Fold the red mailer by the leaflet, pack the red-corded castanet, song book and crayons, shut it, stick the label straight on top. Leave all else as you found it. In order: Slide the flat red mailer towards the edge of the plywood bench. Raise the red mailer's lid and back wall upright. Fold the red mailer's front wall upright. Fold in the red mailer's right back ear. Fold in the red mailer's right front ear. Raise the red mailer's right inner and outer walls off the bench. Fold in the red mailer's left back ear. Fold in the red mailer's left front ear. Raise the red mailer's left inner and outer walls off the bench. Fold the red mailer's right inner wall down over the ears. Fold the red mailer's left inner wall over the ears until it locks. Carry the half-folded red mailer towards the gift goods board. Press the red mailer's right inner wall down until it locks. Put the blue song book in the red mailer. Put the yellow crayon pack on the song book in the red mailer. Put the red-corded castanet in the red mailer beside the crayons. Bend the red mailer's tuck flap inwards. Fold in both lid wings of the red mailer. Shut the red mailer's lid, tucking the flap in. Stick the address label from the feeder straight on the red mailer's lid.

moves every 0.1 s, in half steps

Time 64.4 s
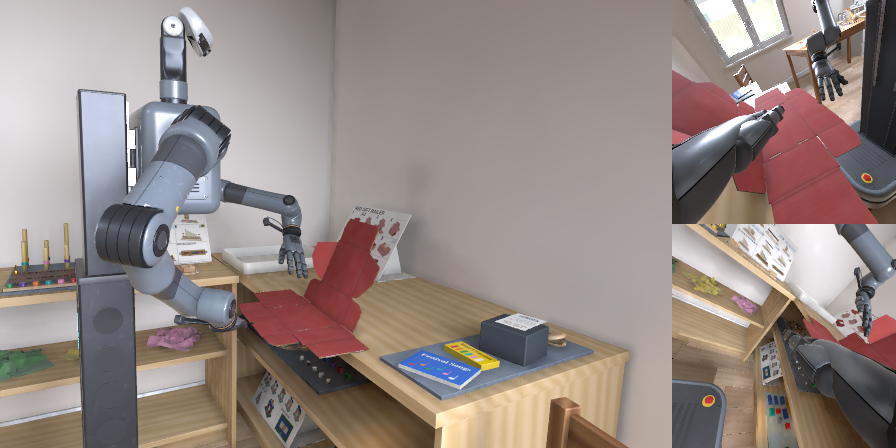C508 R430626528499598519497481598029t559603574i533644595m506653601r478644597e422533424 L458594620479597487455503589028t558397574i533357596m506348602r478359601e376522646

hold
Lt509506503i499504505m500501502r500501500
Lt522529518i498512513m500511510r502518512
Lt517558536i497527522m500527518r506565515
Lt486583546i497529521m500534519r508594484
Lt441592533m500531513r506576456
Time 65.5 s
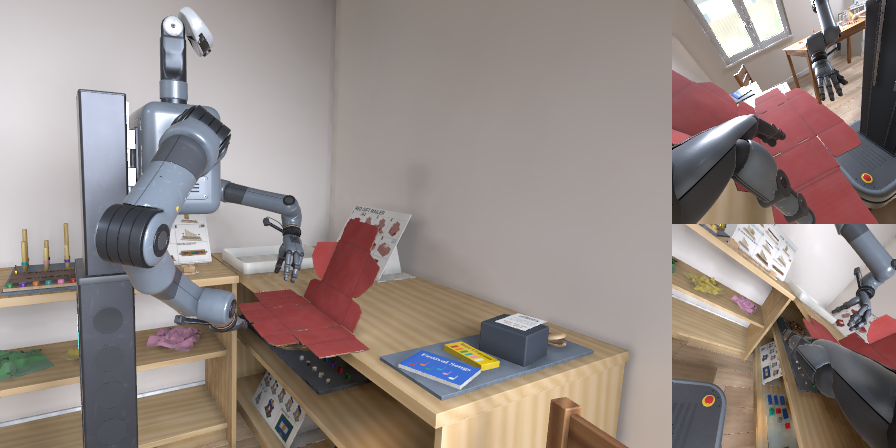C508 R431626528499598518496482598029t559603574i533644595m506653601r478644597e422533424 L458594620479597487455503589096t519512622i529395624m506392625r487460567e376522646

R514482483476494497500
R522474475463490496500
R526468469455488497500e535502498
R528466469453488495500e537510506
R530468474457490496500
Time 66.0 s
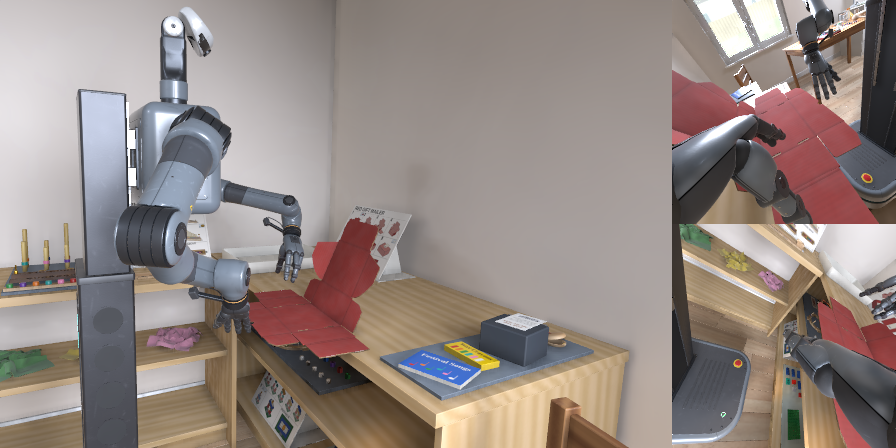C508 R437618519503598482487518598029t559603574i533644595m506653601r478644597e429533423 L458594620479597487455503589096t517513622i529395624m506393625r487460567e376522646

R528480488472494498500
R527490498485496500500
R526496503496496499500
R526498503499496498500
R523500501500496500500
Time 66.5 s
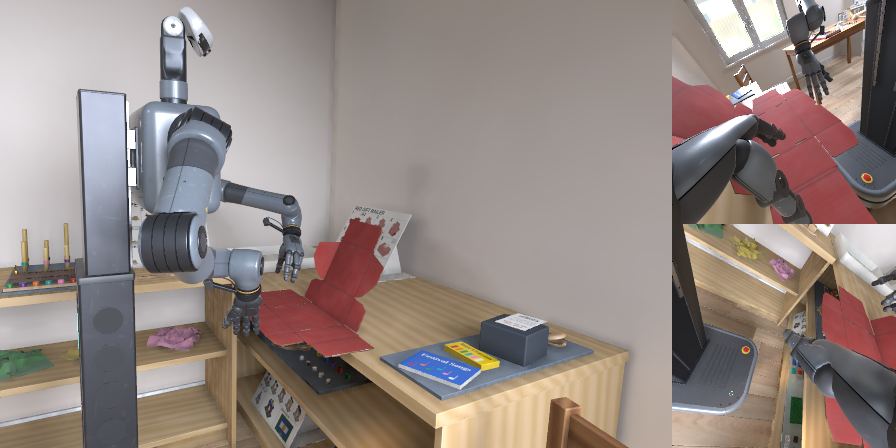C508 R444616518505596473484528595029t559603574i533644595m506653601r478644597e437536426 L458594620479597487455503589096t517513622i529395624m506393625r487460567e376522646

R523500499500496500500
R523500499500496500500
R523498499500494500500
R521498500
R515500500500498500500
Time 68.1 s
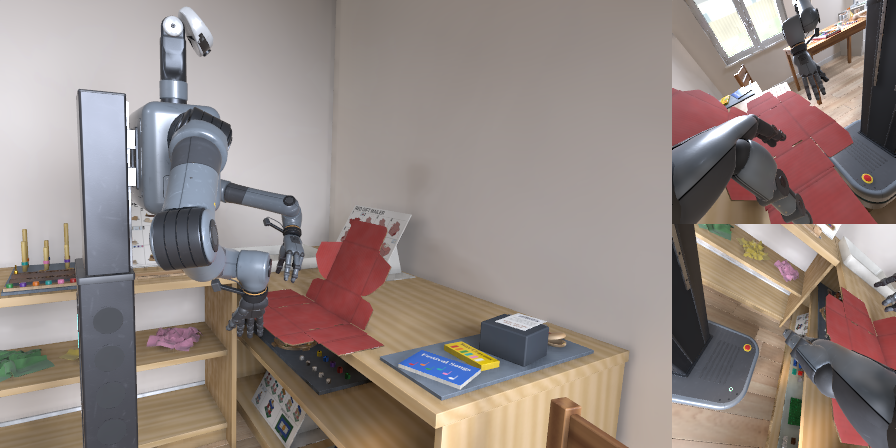C508 R448616517506596473479528594029t559603574i533644595m506653601r478644597e442534425 L458595619479597487455503589096t517512622i529397624m506393625r487460567e377523646

L547514446502494499500t500495502i500499500
L560520428502494499500t500489503i500501500m500503500r500500498
L566524422501492498500t500497501i500502500m500504500r500500499
R500502500 L563526425501492498500t500498500i500504500m500504500r500501500
R495510504509502502500 L551528441505496494500t500500499i500500499m500505500r500500501
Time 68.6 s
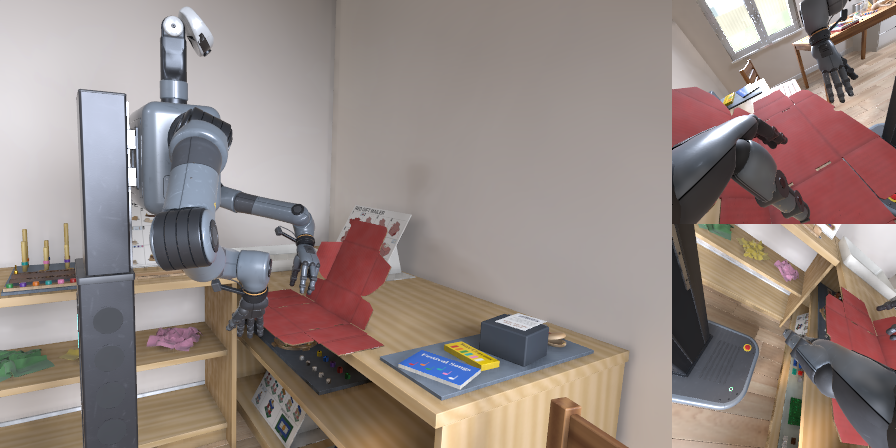C508 R448617517506596473479528594029t559603574i533644595m506653601r478644597e442534425 L474600601481597486449502586087t517505624i528404626m506398625r487460566e389531640

R490520509518504503500 L539534457508498491500t500497499i500498498m500505500
R484534517531506505500 L527536473509498489500i500496498m500505500e521514485
R480548525544508508500 L521538481509498489500i500496498m500504500
R478556525548510508500 L514534490i500496498
R478556525548512508500 L505532494503500497500t500497501i501493498m500501500
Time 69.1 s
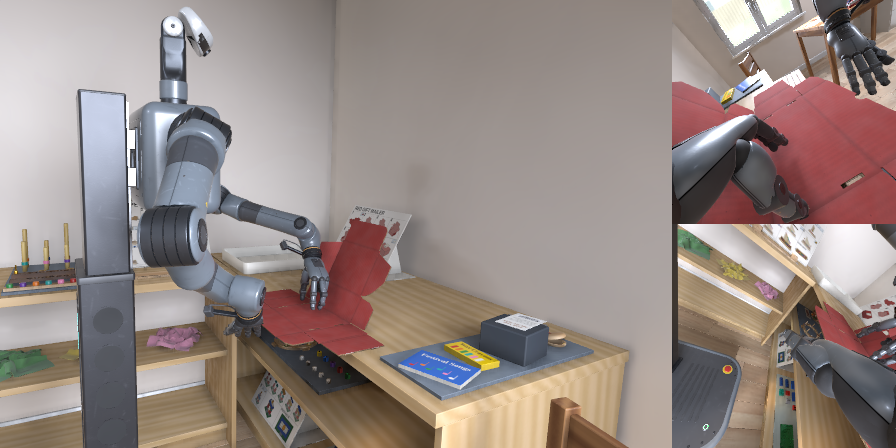C508 R443627523500600503484497599029t559603574i533644595m506653601r478644597e438533424 L482610593488599492448500585080t517502623i528406627m506405625r487460567e395536635

R489548524542510506500 L502526499t500492501i501495499m500503500r500500498
R501538525532506503500 L499522502t500500501i500496498m500499500r500501500
R520522525520504502500 L497522505t500502500r500500501
R535508525 L497520505r500500501
R535502521 Li500502499
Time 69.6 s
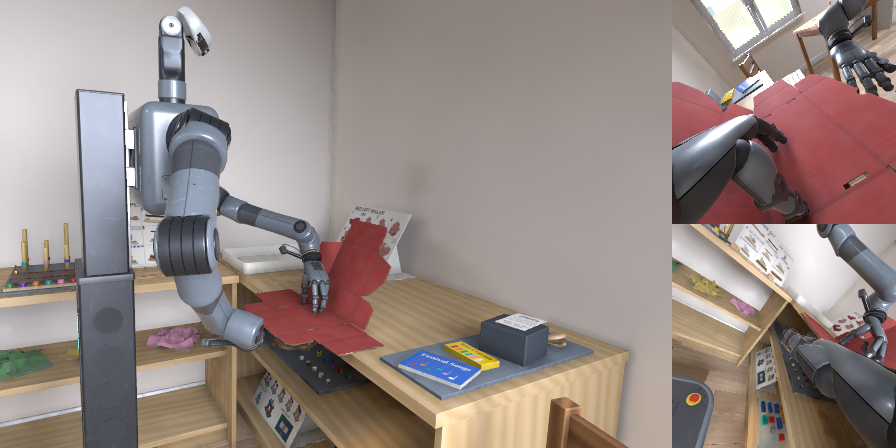C508 R444635529497596528490472596029t559603574i533644595m506653601r478644597e444538428 L483612593490599492449502586078t517499624i528403625m506407623r487460567e395537634

R525500513 Lt500500499i500499500m500500502
R512500507 Lt500495500i500502500m500502502r500500498
Lr500500497
Lt500497500m500501502
Lm500506502r500500497
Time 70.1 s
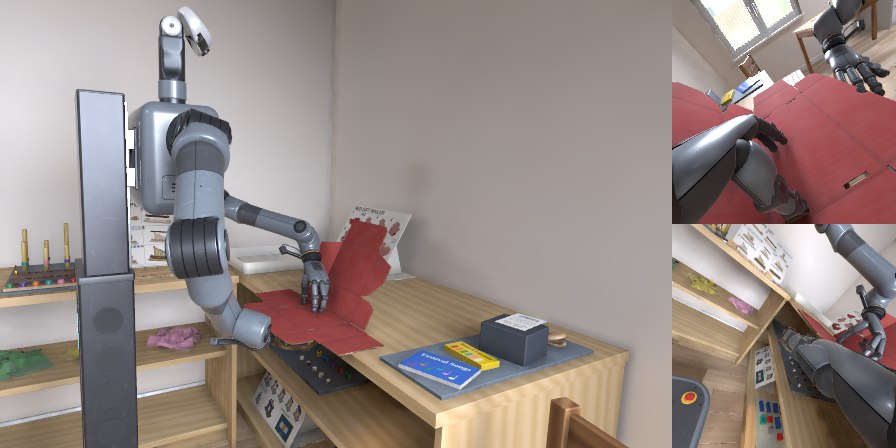C508 R448635532497596527490473596029t559603574i533644595m506653601r478644597e446538429 L483612593491599492449502586076t517498624i528405625m506407623r487460564e395537634

Lt500499500r500500497
Li500499500r500499498
R503500503 Lt499500500m500505502r500499500
R504498505 Lm500504502r500500501
Lr500500502
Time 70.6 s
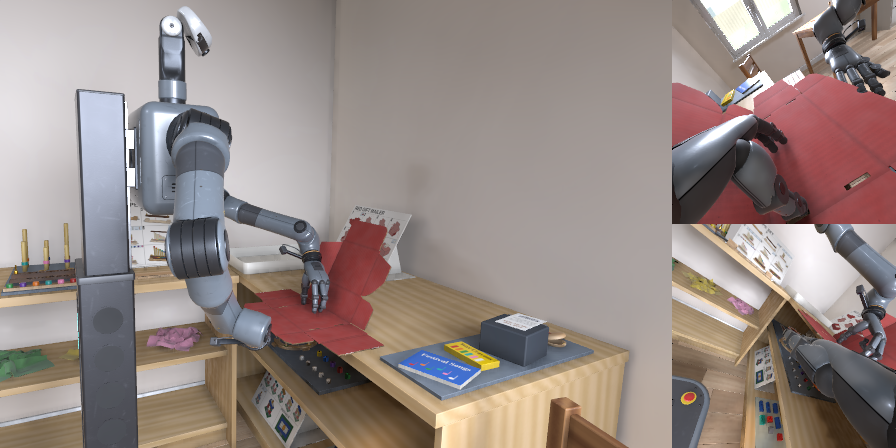C508 R448635532497596527490473596029t559603574i533644595m506653601r478644597e446538429 L483612592491599491449503586077t517499624i528404625m506408623r487459562e395537634

R503500503 Lt500501500m500497502
Lr500500502
L496518507
R502496501r500501499
R501488502
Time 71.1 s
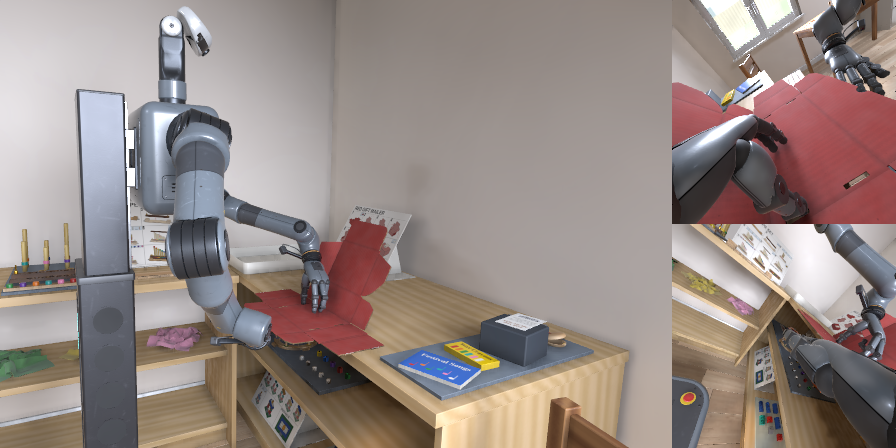C508 R448634532497596527490472596029t559603574i533644595m506653601r478644597e446538429 L483612593491599491449503586077t517499624i528404625m506407623r487459565e395537634

R501476502
R501462502
R504450505 Lr500500501
R511442509
R521440513498500501500
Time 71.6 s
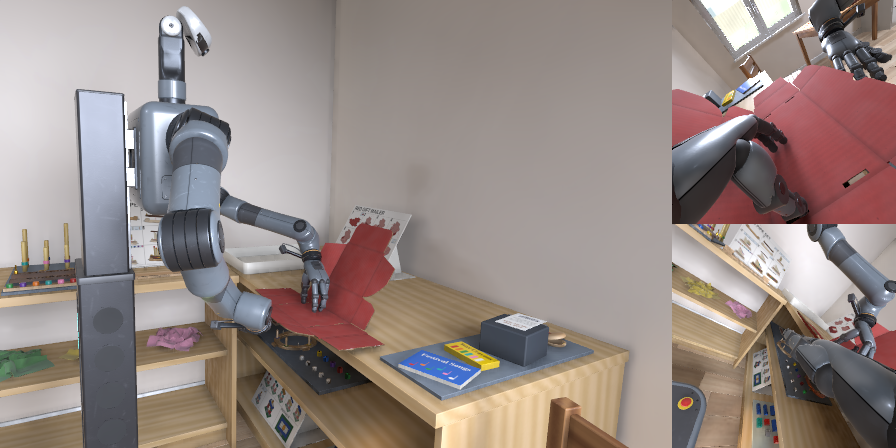C508 R448624533497596527490473596029t559603574i533644595m506653601r478644598e445534425 L483611593491599492449503586078t517500624i528404625m506407623r487459565e395537635

R528440517496500499500
R537442518491498498500
R543446518485496498500
R554452519479494498500e548496513
R558458520476492497500r500503497e561498521
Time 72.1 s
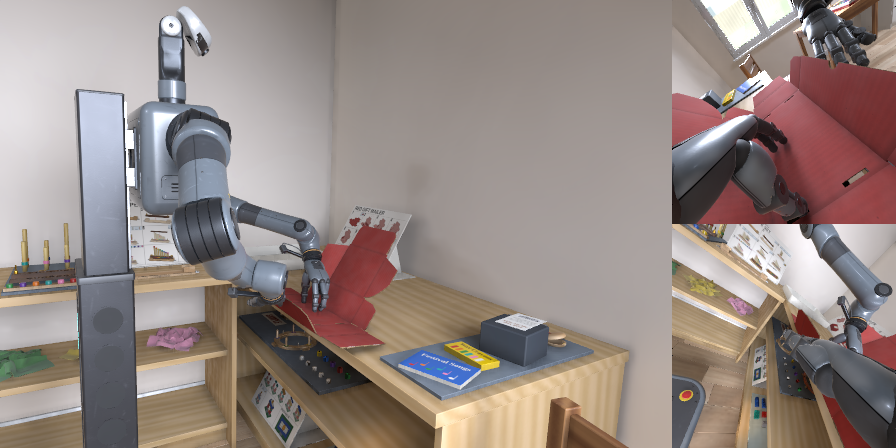C508 R457610536498599515487484598029t559603574i533644595m506653601r478642600e453530425 L483611593491599492448502586078t517499624i528404625m506407623r487459566e395536635

R565462520474490495500e574498530
R568468517471490494500r500504496
R566472520467492495500r500504495
R563476521460496493500r500504495
R555482523455498490500
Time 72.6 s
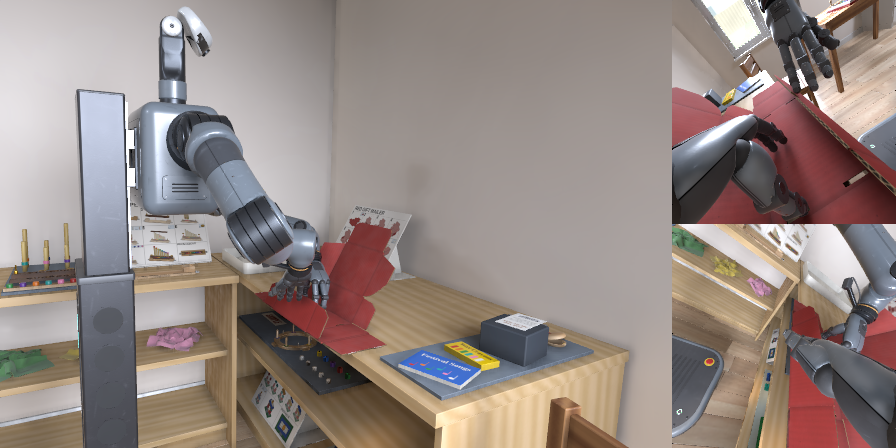C508 R473601539504599486477514596029t559603574i533644595m506653601r478644597e472532437 L483611593491599492448502585078t517500624i528404625m506406623r487459566e395537635

R547488525451500490500r500503495
R539494526451502490500
R528498523460502491500
R521504515473504494500r500500498
R517512507r500500498
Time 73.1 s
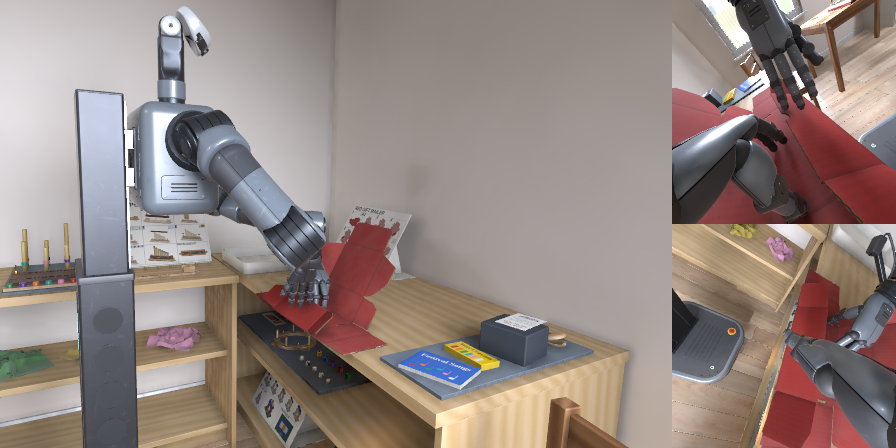C508 R480598543512589456478546586029t559603574i533644595m506653601r478646595e484537456 L483611593491599492448502585078t517499624i528404625m506406623r487459566e395537634

R516512504489506499500r500501497
Rr500500498
Rr500501496
hold
Rr500503494
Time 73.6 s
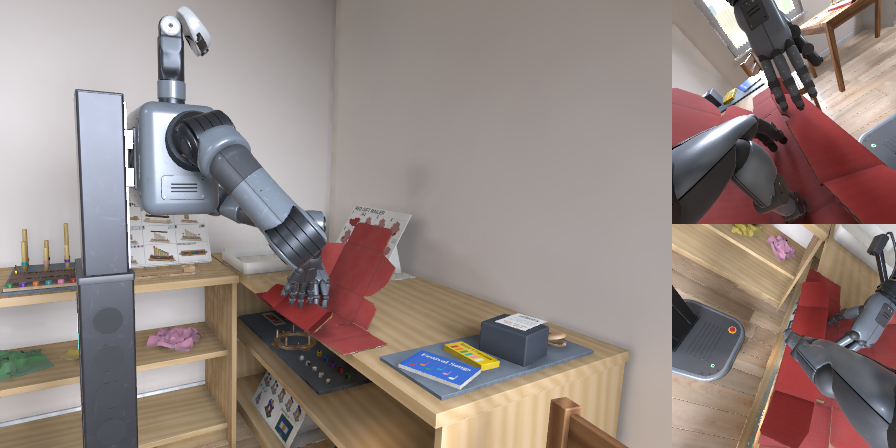C508 R480597544513589456477546586029t559603574i533644595m506653601r478646594e484537457 L483611593491599492447502585078t517500624i528404625m506406623r487459566e395537635

R513514502r500501496
Rr500501498
Rr500501499
Rr500501500
Rr500501501
hold
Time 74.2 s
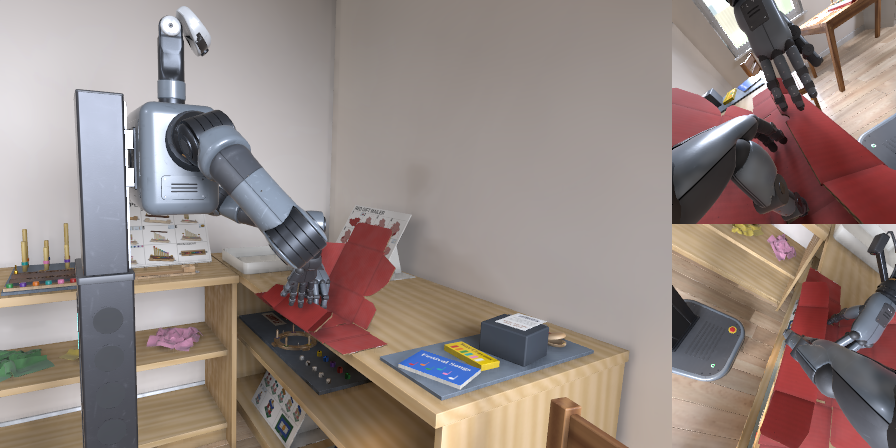C508 R480597544513589456477546586029t559603574i533644595m506653601r478646593e484537457 L483611593491599492447502585078t517500624i528404625m506406623r487459566e395537635

Rr500500501
hold
Rr500500501
R513514500
Rr500500501
hold
Rr500499501
Rr500498502
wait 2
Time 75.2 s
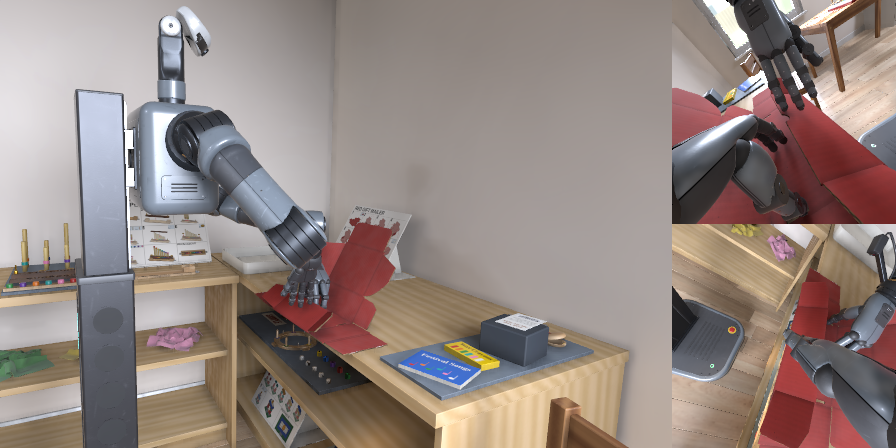C508 R480597544513589456477546586029t559603574i533644595m506653601r478645595e484537457 L483611593491599492447502585078t517500624i528404625m506406623r487459566e395537635

hold
Rr500498503
hold
hold
Rr501497503
hold
Rr501497504
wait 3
Rr501496504
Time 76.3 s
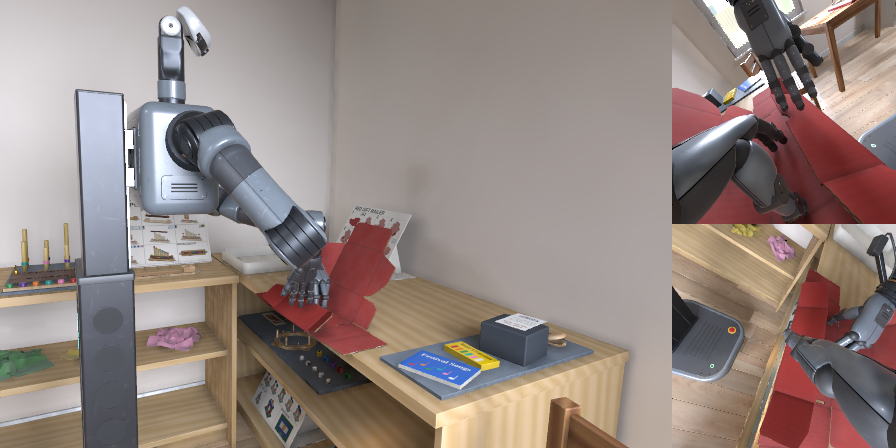C508 R480597544513589456477546586029t559603574i533644595m506653601r478645597e484537457 L483611593491599492447502585078t517500624i528404625m506406623r487459566e395537635

hold
Rr501497503
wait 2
Rr501497504
hold
Rr501496504
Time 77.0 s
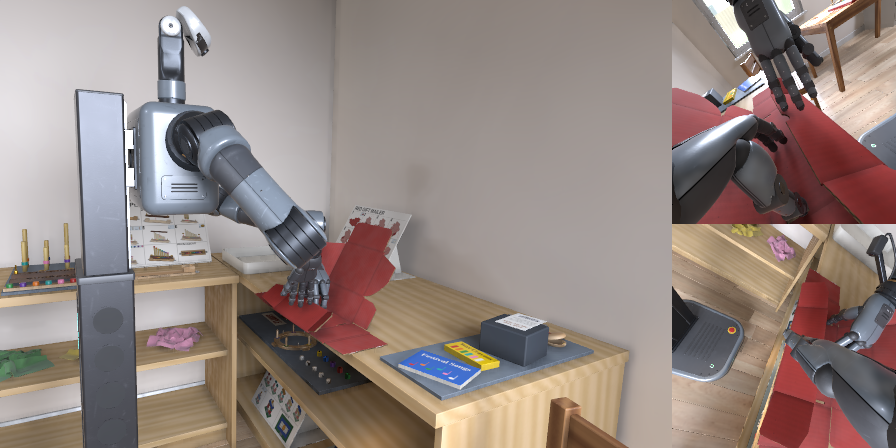C508 R480597544513589456477546586029t559603574i533644595m506653601r478645597e484537457 L483611593491599492447502585078t517500624i528404625m506406623r487459566e395537635

Rr501498502
hold
Rr501496504
hold
hold
hold
Rr501496505
Rr501495505
Rr501496505
hold
hold
hold
hold
Rr501495505
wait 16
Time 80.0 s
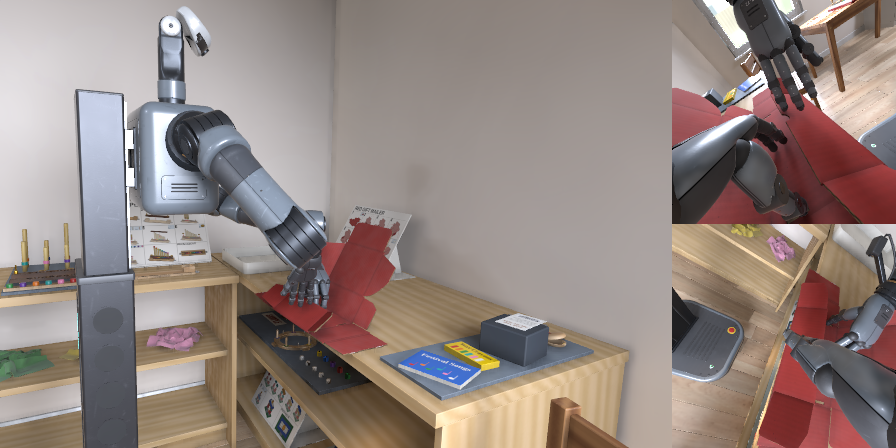C508 R480597544513589457477545586029t559603574i533644595m506653601r478644597e484537457 L483611593491599492447502585078t517499624i528404625m506406623r487459566e395537635

R512516492494508502500
R508516485506506505500
R499516475519506509500
R486516467533504511500
R468518457539496513500r501497504
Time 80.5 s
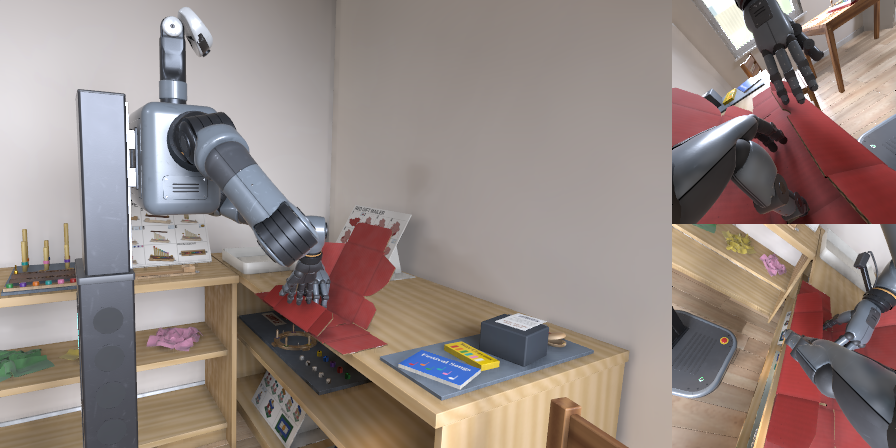C508 R479599541509595469476532591029t559603574i533644595m506653601r478642600e478534444 L483612593491599492448503585078t517499624i528404625m506406623r487459566e395537635

R457522448538490514500
R458526435528484510500r500500501
R466528422519482507500r501499502
R487524410509484503500r500503496
R509520399502490501500r500504495
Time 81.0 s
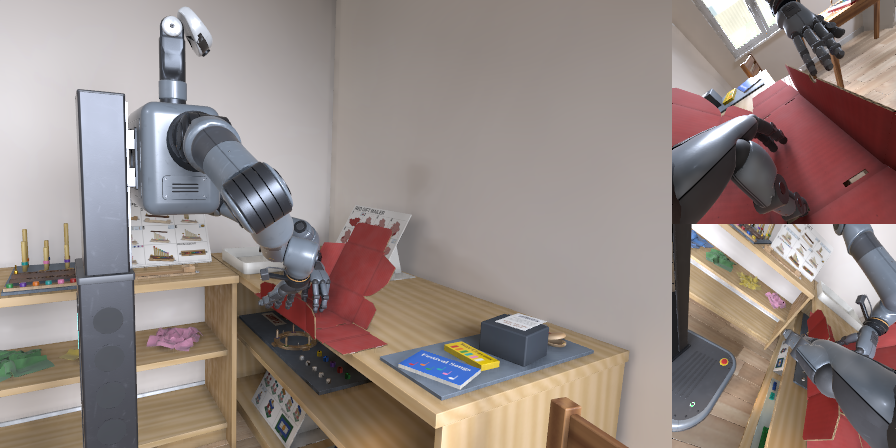C508 R469605523502600497461504592029t559603574i533644595m506653601r479640602e471514426 L483611593491599492448503585078t517500624i528404625m506406623r487459566e395537635

R531516395501494502500
R544514397
R559512403498498501500 L494510502
R568510415 L492504502502498508500
R581506436498498501500 L486498496497498511500
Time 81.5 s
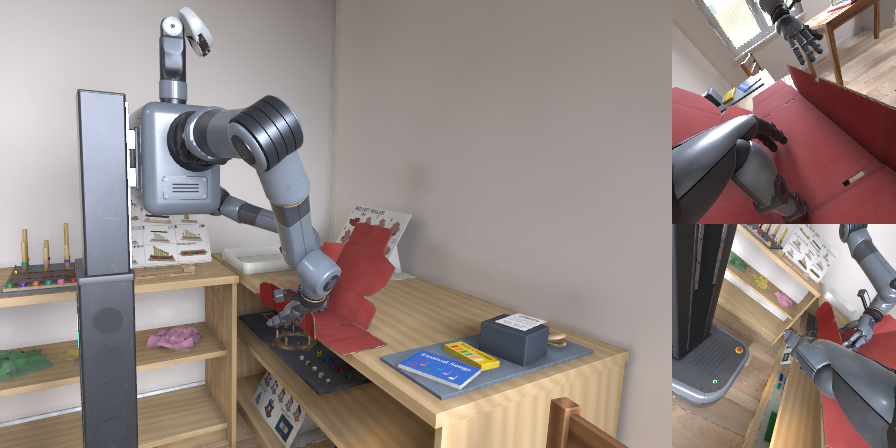C508 R479608499502600497457503590029t559603574i533644595m506653601r478644597e474491424 L483611593491599492448502585079t517500624i528404625m506406624r487459566e395537635

R587504463500496500500 L478494490493498512500t500502500i500501500r500501501
R591502498 L476502489491498513500
R592500527 L481510491493500511500r500500501
R597498546498498501500 L488516493
R596500557 L493520498499500504500
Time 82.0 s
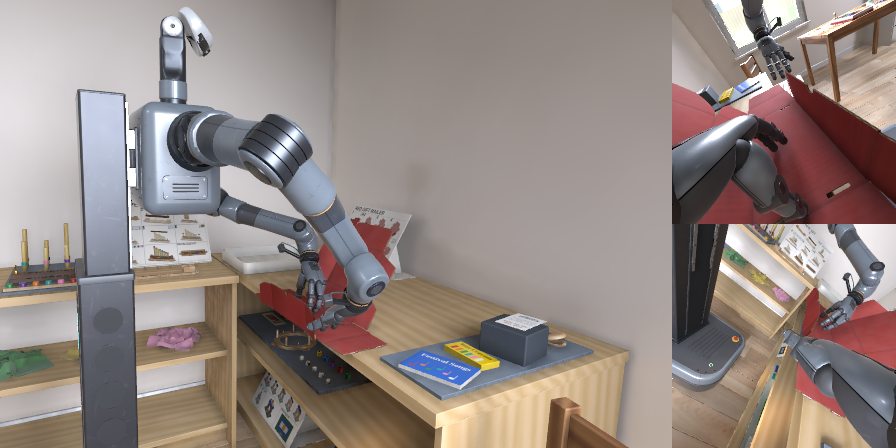C508 R506609497502600497455503589029t559603574i533644595m506653601r478644597e478501427 L479611591483597485446503584080t517502624i528405625m506405624r487460567e394537635

R598500560 L494520500499500504500m500499501
R598500560500498500500e542558556 Lt500499500
R593500558
R585500554
R564500539 Lm500498502
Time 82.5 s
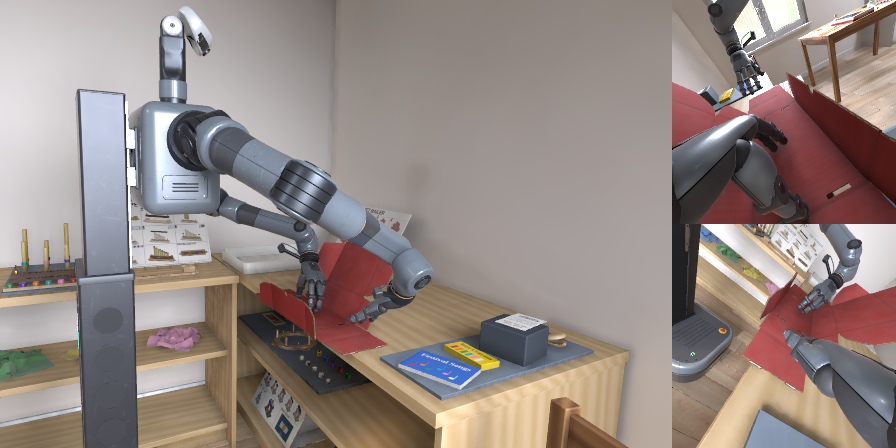C508 R530609512501600497454503589029t559603574i533644595m506653601r478644597e488516442 L479611591483597485446504584081t517502623i528405625m506406624r487460567e394537634

R543500525
R521500513 Lt500498501m500498502
hold
R502502501 Lm500497502
Lt500498500
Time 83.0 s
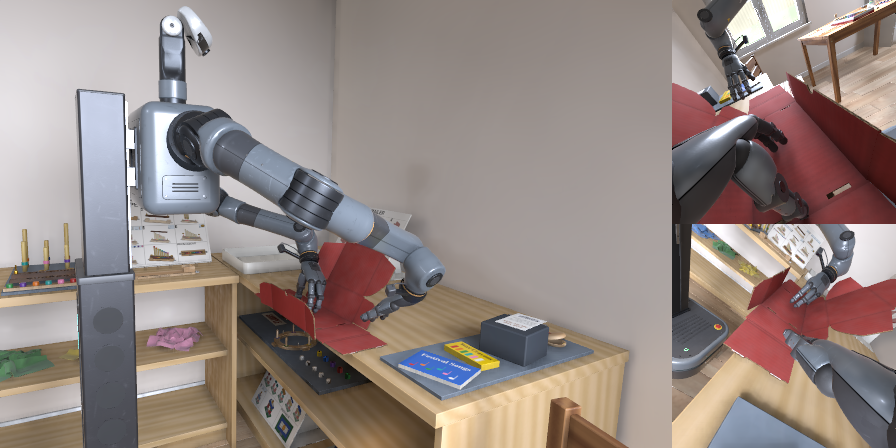C508 R536608516501600497454503589029t559603574i533644595m506653601r478644597e491518447 L479611591483597485446504584080t517502624i528405625m506406624r487460567e394537634

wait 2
Lm500497502
hold
R502504499 Lm500496502
Lm500496501
hold
Lt499498500
Lm500496501
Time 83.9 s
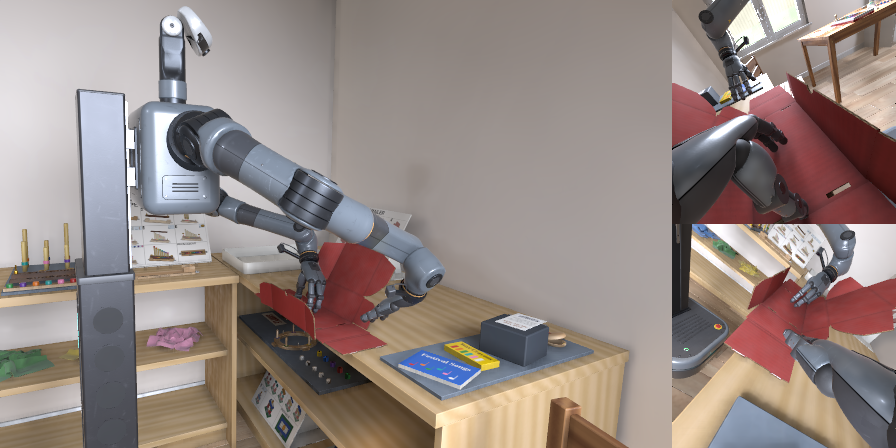C508 R536609515502600497454504589029t559603574i533644595m506653601r478644597e491519447 L479611591483597484446504584080t517502624i528405625m506405625r487460567e394537634

R511504509
R526510525502500501500 Lm500496501
R547520546505502503500
R566528566507502504500 Lm500496501
R563528577507502504500
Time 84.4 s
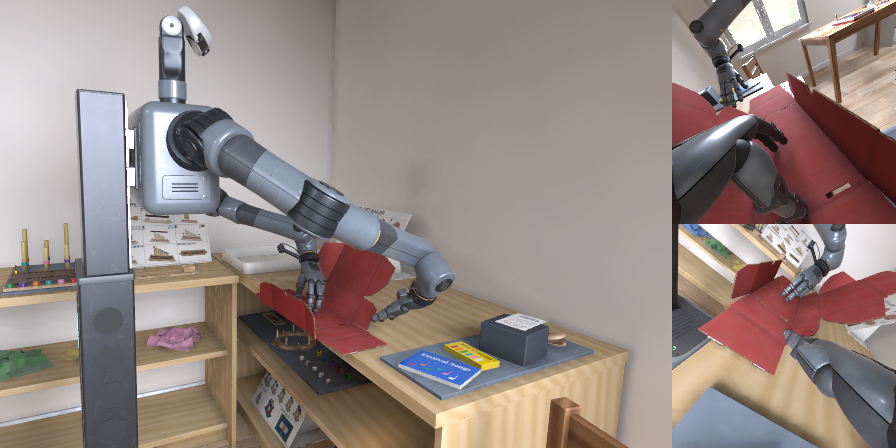C508 R544612524500600500455499589029t559603574i533644595m506653601r478644597e495525460 L479611591484597484446504584080t517502623i528405625m506405624r487460567e394537634

R542524577505502503500
R514516567502500499500 Lm500495501
R485506555499496498500e505500524
R474494537494484495500
R476482518489470493500
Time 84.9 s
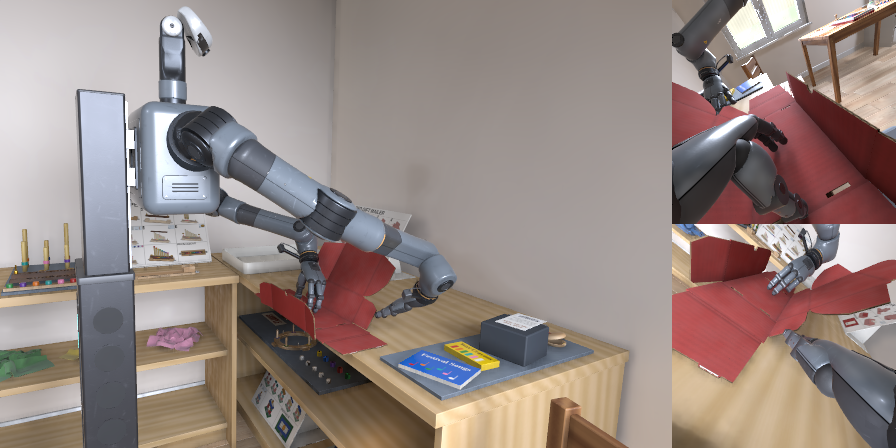C508 R547615540498600502453498588029t559603574i533644595m506653601r478644597e498528476 L479611591483597484446504584080t517501623i528405625m506405624r487460567e394537635

R478474504486464489500
R477470494481470487500
R471470486478484484500i500499500 Lt500498501
R459472481478498484500
R447478476482508489500 Lm500496502
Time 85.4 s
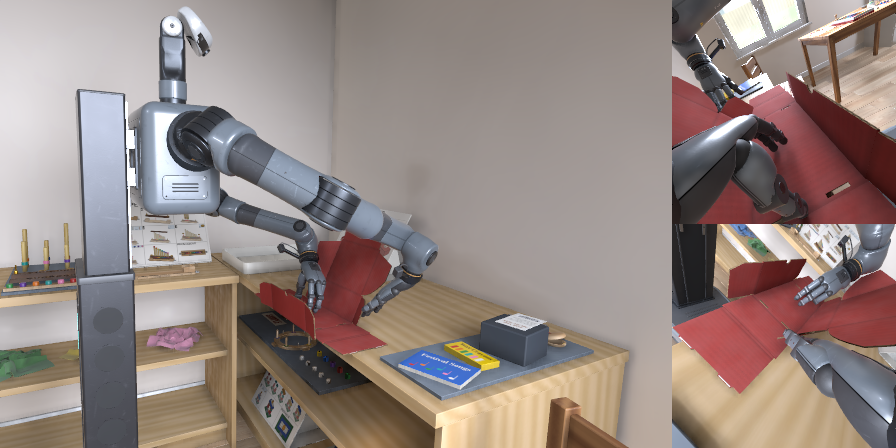C508 R540607539513598487435518574028t559603574i533642598m506653601r478644597e499521467 L479611591483597484446504584080t517501624i528405625m506405624r487460567e394537635

R441482476489514493500i500501498
R437486479494516495500
R440488481498518499500i500503496
R441490491499516502500 Lm500495501
R441492505501514502500 Lt500498500
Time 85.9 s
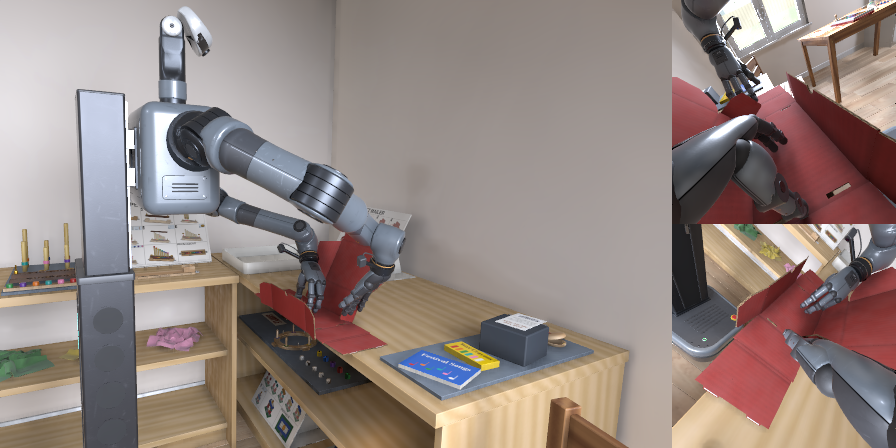C508 R522602532515596477449528581026t559603574i533640600m506651603r478644597e495516452 L479611591483597484446504584080t517501624i528405625m506406625r487460567e394537635

R441496518501510502500e493494485
R443498526501508504500 Lm500494501
R452504533504506505500m500502498 Lt500499500
R463514538507504504500
R479516540507502504500
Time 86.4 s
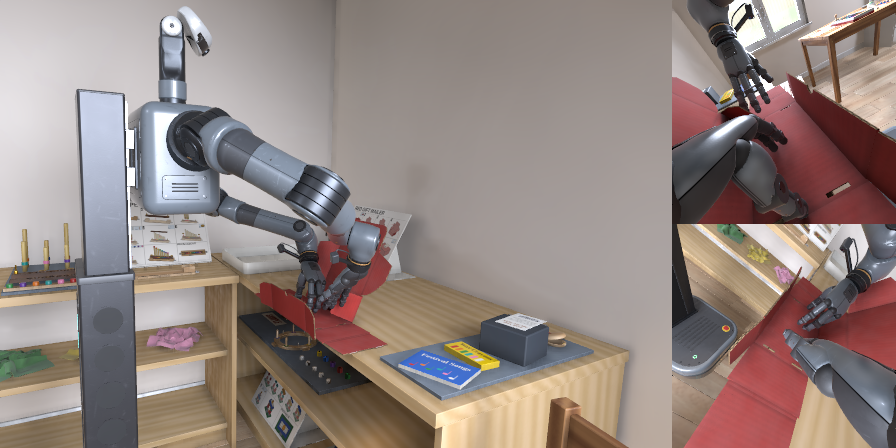C508 R508602539511597479455524586027t559603574i533640600m506653601r478643598e493518451 L479611591483597484446504584080t517501624i528405625m506405625r487460567e394537635

R496512537506502505500
R504506526505500503500m500499501r500501498
R503504511 Lt499499500
hold
Rr500501500
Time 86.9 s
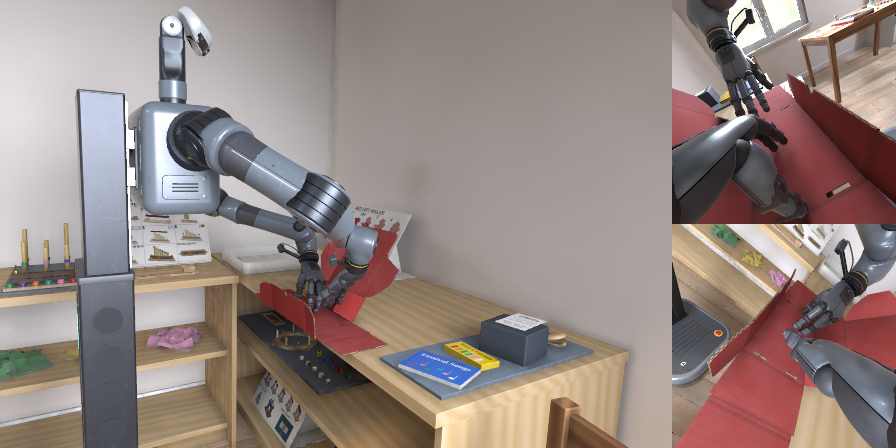C508 R507604545510598482455521587027t559603574i533640600m506653602r478644597e494521454 L479611591483597484446504584080t517501624i528405625m506405625r487460567e394537635

Rr500500501
Rr500501500 Lt500499500
Rr500502498
Lt500499499m500494500
Rr500500499
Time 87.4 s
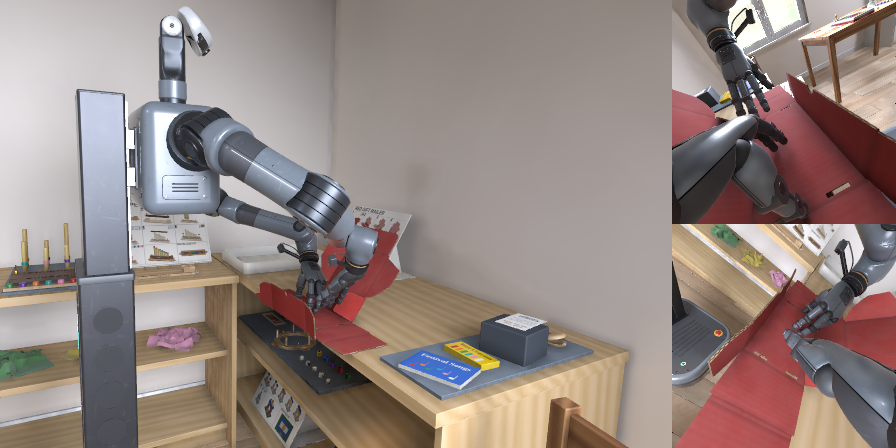C508 R507604544510598482455521587027t559603574i533640600m506653602r478646596e494521454 L479611591484597484446504584080t517501623i528405625m506405625r487460567e394537635

hold
L495520497m500495501
Rr500501499 Lt500499501
Rr500502497
R507502494r500502496
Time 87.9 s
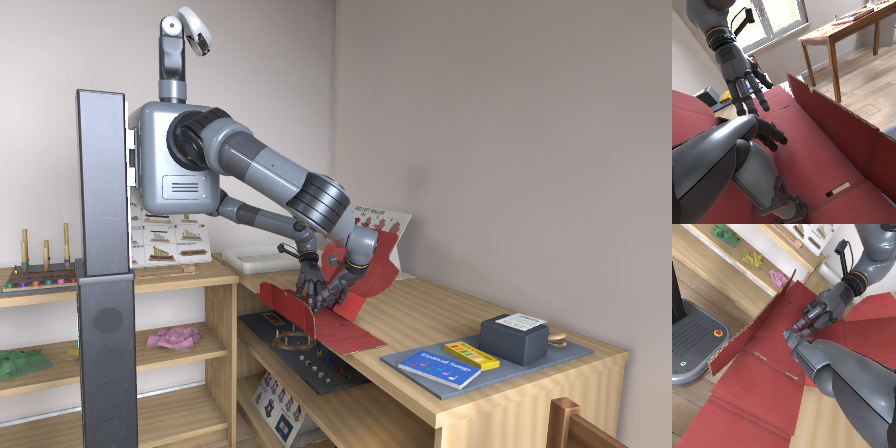C508 R507604544510598482455520587027t559603574i533640600m506653602r478643599e494521454 L478611591483597484446504584080t517501623i528405625m506405624r487460567e394537635

R506500492r500502496
R505500496r500502496
Rr500502495 Lm500495502
Rr500503494
R502502501r500503494 L502502501500500500500
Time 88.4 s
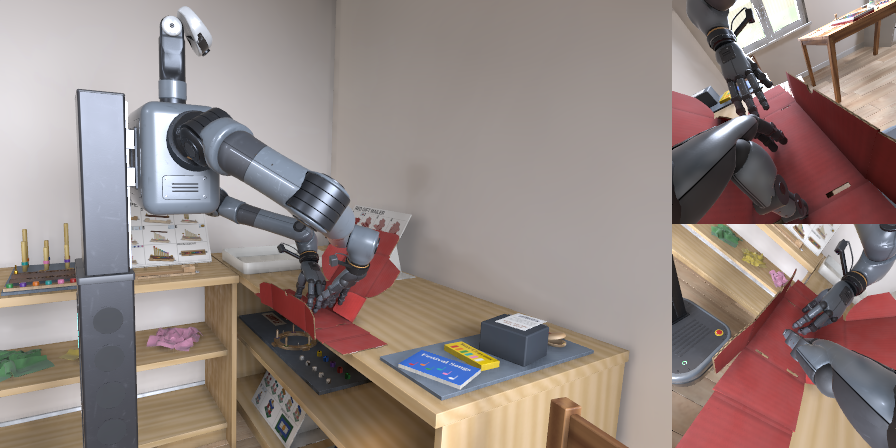C508 R507604543510598482455521587027t559603574i533640600m506653602r478644598e494520453 L479611591483597484446504584080t517502623i528405625m506405624r487460567e394537634

Rr500503494
Rr500504492 Lt499500500
Rr500500499 Lt500501500m500500499
Rr500499502 Lm500501499
R508496479 L498510499501500504500
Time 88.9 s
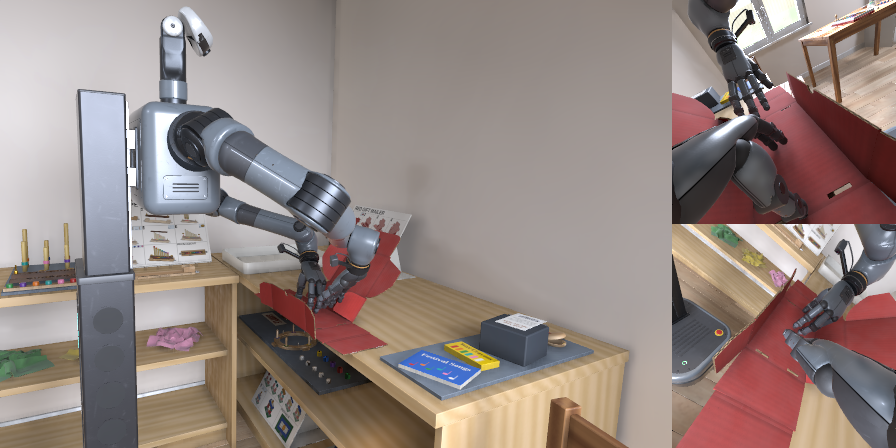C508 R508604543510598482455521587027t559603574i533640600m506653602r478646591e494520453 L479611591484597484446505584082t516501624i528405625m506402625r487460567e394537635

R524490441500498500500r500499504 L491518498502502506500m500502500
R536488410502498501500r500499503 L489524499502502508500
R538490399r500500502 Lm500503501
R537492395505500503500r500499502
R528498391507502504500r500499502 Lm500503502
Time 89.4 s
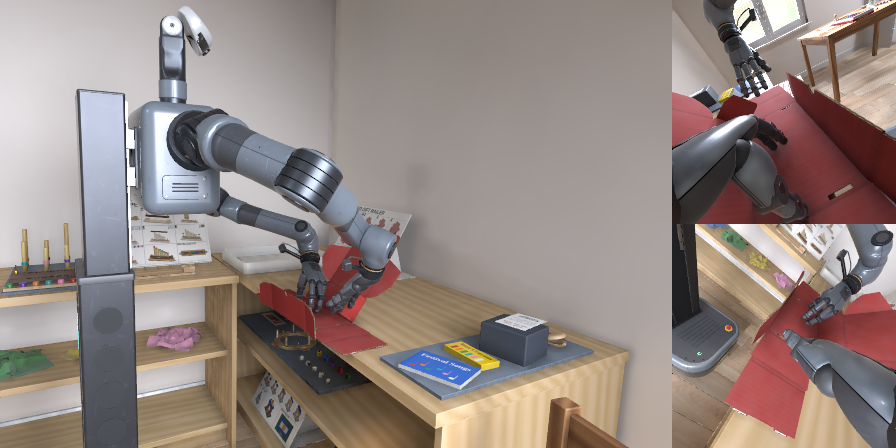C508 R516601521509598485453518587027t559603574i533640600m506653602r478646595e489509439 L479611591482597485446504584082t517503623i528405625m506403623r487460567e395537634

R509506391508504506500 Lt501498501m500504502
R484514398508506506500
R455518413508508506500 Lt501498500
R426520435507508504500 Lm500505502
R405520447505508503500 L486524502t501497500
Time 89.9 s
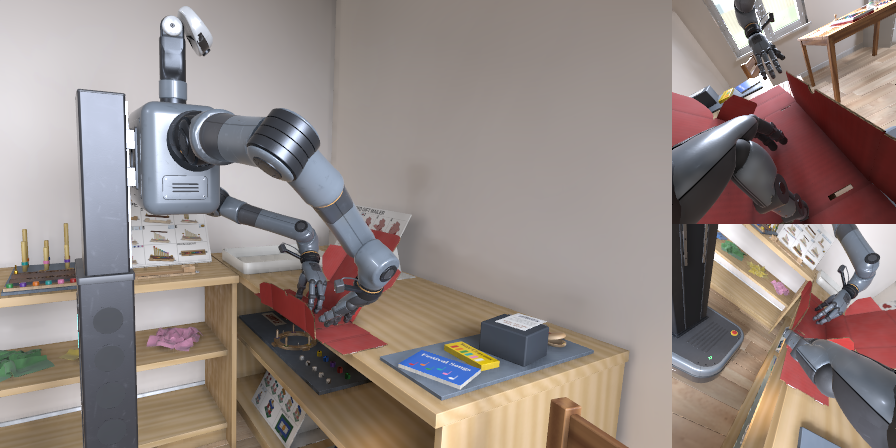C508 R507604496504600493458508590027t559603574i533640600m506653602r478644597e479495428 L479611591483597484446504584083t517503623i528405625m506403624r487460567e395537634

R398520453505506503500
R405522470505506503500 Lm500506503
R415522501503504503500
R432522537501502504500 Lt501497501m500507503
R451520573e507550504 Lm500508502e501504496
